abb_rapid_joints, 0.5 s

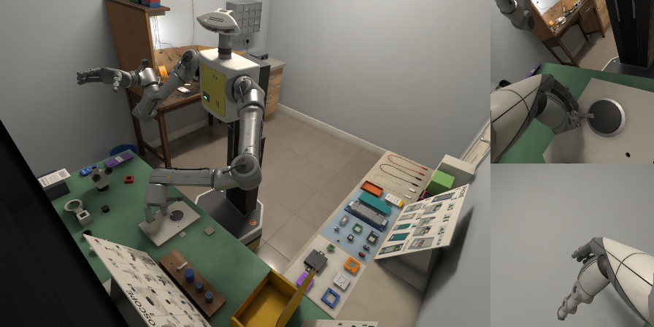R joints 45 17 -38 129 -26 -74 126, 612 -4 555, 66 75 4, 71 -65 27, 104, tips 9 -10 133, 25 112 135, 7 113 135, -11 113 131. L joints 45 58 -60 99 105 -64 -74, 541 243 40, 1 0 -100, 34 94 0, 18, tips 16 -34 134, 25 -68 135, 7 -68 135, -11 -45 67. Torso joints 790. Base. Camera 792 1044 956, -52 -59 -62, -78 62 7
T_ROB_R: MoveAbsJ [45.1,17.2,-38.5,128.8,-26.1,-74.0,126.0], vmax, fine, tool0;
T_ROB_R: g_MoveTo 103.7;
T_ROB_R: Set_thumb [8.8,-9.9,133.1];
T_ROB_R: Set_index [24.9,112.2,134.9];
T_ROB_R: Set_middle [6.5,112.7,135.4];
T_ROB_R: Set_ring [-11.4,113.1,131.4];
T_ROB_L: MoveAbsJ [45.1,58.2,-60.1,99.4,104.7,-64.0,-73.5], vmax, fine, tool0;
T_ROB_L: g_MoveTo 17.9;
T_ROB_L: Set_thumb [15.8,-33.6,134.3];
T_ROB_L: Set_index [25.4,-67.7,135.1];
T_ROB_L: Set_middle [6.9,-67.8,135.2];
T_ROB_L: Set_ring [-10.6,-45.2,67.0];
Set_torso [790.5];
Set_base [0.0,0.0,0.0];

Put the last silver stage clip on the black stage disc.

T_ROB_L: MoveAbsJ [45.7,59.3,-59.4,100.9,105.3,-64.7,-72.4], vmax, fine, tool0;
T_ROB_L: g_MoveTo 18.0;
T_ROB_L: Set_thumb [15.6,-32.6,134.3];
T_ROB_L: Set_index [25.4,-68.5,135.0];
T_ROB_L: Set_middle [6.9,-68.5,135.2];
T_ROB_L: Set_ring [-10.6,-43.2,71.1];
